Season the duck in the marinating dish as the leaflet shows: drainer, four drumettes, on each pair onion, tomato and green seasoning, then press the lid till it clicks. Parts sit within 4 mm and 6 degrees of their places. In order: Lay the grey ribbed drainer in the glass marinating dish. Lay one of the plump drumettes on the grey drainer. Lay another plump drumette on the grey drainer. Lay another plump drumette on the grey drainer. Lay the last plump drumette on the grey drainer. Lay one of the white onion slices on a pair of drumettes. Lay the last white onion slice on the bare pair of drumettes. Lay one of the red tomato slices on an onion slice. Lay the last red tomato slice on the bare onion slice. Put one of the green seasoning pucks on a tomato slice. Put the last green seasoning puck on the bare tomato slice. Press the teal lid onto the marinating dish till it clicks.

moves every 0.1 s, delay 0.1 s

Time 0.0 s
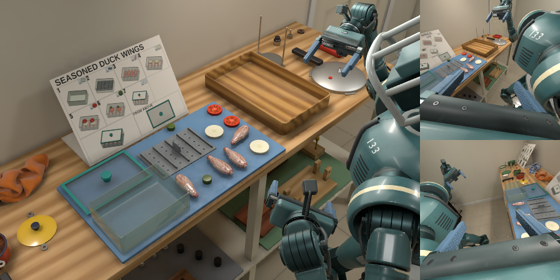C541 R581672527440539430426507567110e646718569 L549680416519538590593523471110e570717332

hold
B501501500
B502504500
B504508500
B506512499
B508516499
B509520499
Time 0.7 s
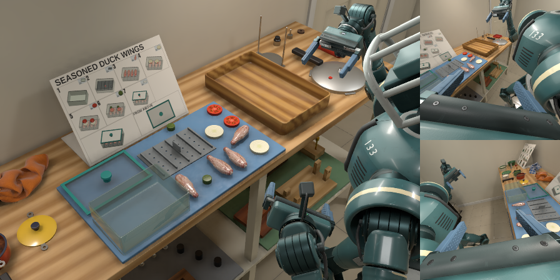C541 R579672525440539430426507567110e644718567 L547680414519538590593524471110e567717330

B511523500
B513527499
B515530499
B516532499
B517534499
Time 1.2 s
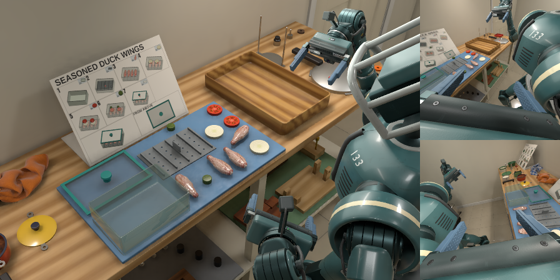C541 R568672516440539430426507567110e634718558 L536680406519539590593523471110e556717321

B517536499
B518538498
B519540498
B520541499
B520541499
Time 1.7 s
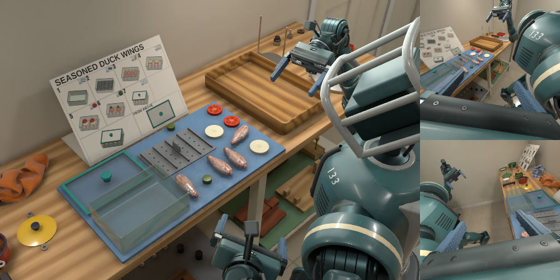C541 R553672502440539430427507568110e618718544 L520680392519538590592524470110e539717308

B520540499
B520539498
B519538499
B518537499
B517536499
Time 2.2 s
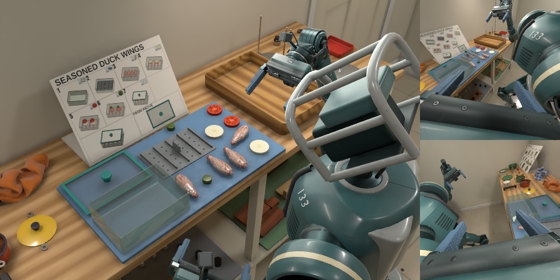C541 R535672488439539431427507568110e601718530 L502680378520538590592523470110e521717293

B517534498
B515531499
B514528499
B512526499
B511522499
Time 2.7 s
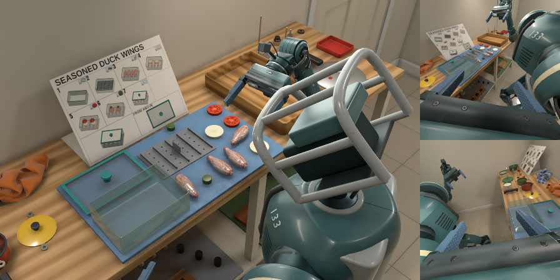C541 R521672476439539431427507568110e587718517 L487680366520538590592523469110e506717281

B509518499
B507514500
B505511500
B503507500
hold
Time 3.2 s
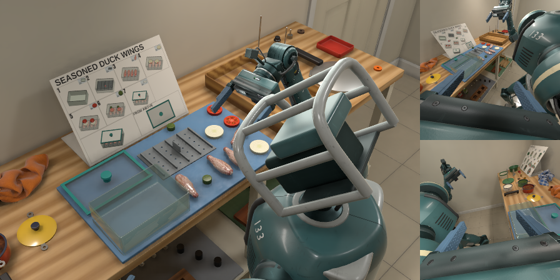C541 R513672470439539431427507568110e579718511 L479680360520538590592523469110e498717275

hold
R498501502500501499460
R481507509500507496460
R463514518500514492460
R453519525501521488460
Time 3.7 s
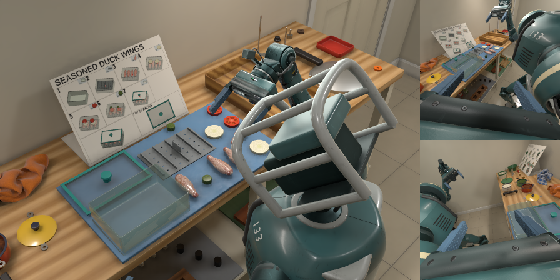C541 R510673471437540433430509571100e580717511 L479680359520538590592524469110e498717275

R452521529501526486460
R454524531501529485460e510460513
R457527534501530484460e497468511
R462530539501530484462e484481508
R468533542501530484500e476493505
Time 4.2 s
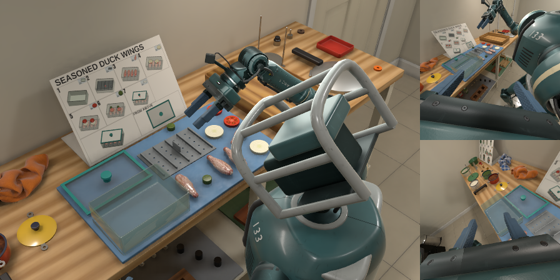C541 R487685485428559464471520593055e583701517 L479680359520538590592524469110e497717274

R477537544501530484500
R486539544502530484500
R495542545502530484500
R500543544501530484500
R501545543501530484500
